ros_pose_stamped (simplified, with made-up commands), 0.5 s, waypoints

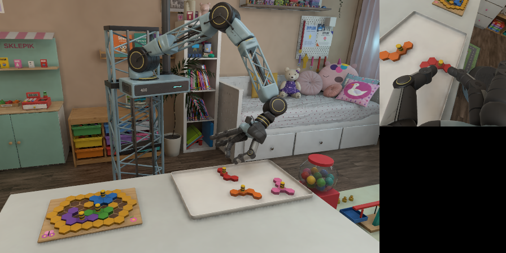R 727 88 77, -3 -76 -65, -99 -7 13, 24, tips 0 -25 176, 30 124 157, 0 22 177, -30 124 157. Camera 1459 -605 541, -79 52 -32, 54 84 2
pose: {position: {x: 0.7275, y: 0.0882, z: 0.0770}, orientation: {x: 0.682, y: -0.601, z: 0.262, w: 0.324}}
gripper: {position: 0.0236}
thumb: {thumb_x: 0.0000, thumb_y: -0.0252, thumb_z: 0.1755}
index: {index_x: 0.0303, index_y: 0.1243, index_z: 0.1574}
middle: {middle_x: 0.0000, middle_y: 0.0217, middle_z: 0.1774}
ring: {ring_x: -0.0303, ring_y: 0.1241, ring_z: 0.1573}

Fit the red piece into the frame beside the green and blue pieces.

pose: {position: {x: 0.7318, y: 0.0511, z: 0.0465}, orientation: {x: 0.682, y: -0.601, z: 0.262, w: 0.324}}
gripper: {position: 0.0182}
thumb: {thumb_x: 0.0000, thumb_y: -0.0213, thumb_z: 0.1761}
index: {index_x: 0.0303, index_y: 0.1257, index_z: 0.1563}
middle: {middle_x: 0.0000, middle_y: 0.0181, middle_z: 0.1783}
